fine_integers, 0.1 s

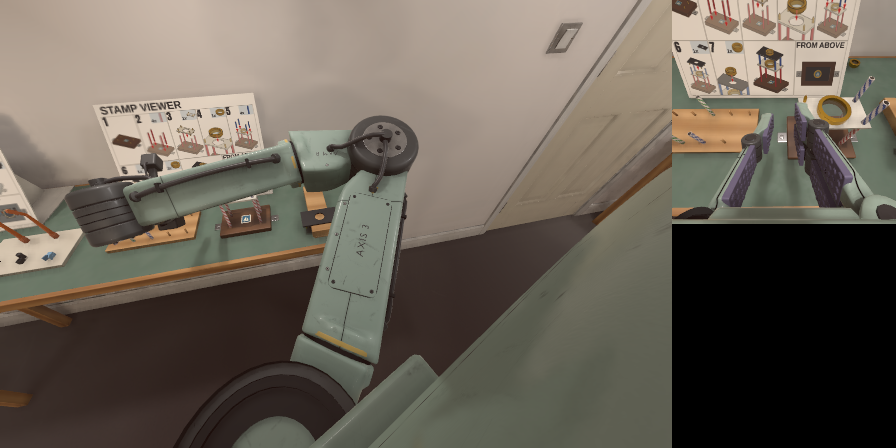R 746 -3 158, 75 -31 -58, -38 -93 0, 24. Base. Camera 222 -45 515, 56 -38 -74, -56 -83 0
74562,-331,15791,25971,-5046,13381,2379,0,0,0

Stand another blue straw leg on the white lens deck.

76546,4366,14091,26005,-5032,13365,2380,15,15,0
